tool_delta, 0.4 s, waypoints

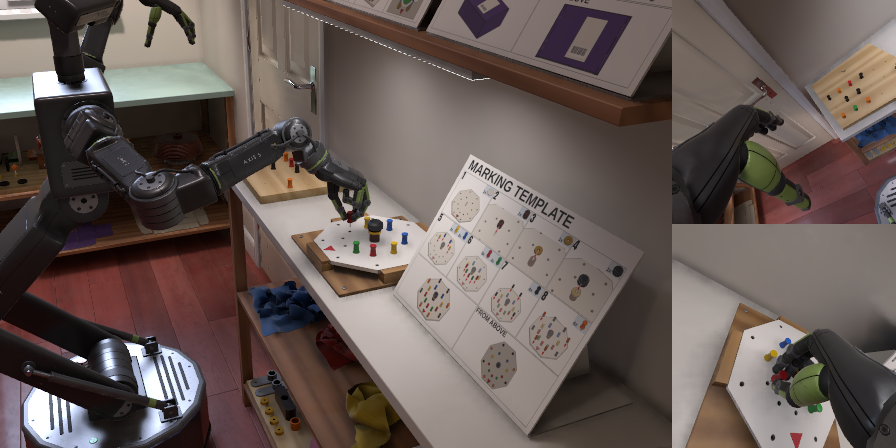R 28 611 1354, 8 100 0, 99 -8 12, 4, tips 16 37 124, 24 57 126, 6 56 125, -10 43 56, -22 42 51. L -446 342 1885, 0 100 0, -92 0 -38, 96, tips 15 12 123, 21 -106 124, 4 -106 125, -13 -107 122, -28 -104 102. Base. Camera 685, 0 42 91, 100 0 0

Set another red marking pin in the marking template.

R500498506500500500496t501513496i498493497m500495498r500500500l500500500 L500500500500500500500 B500500500
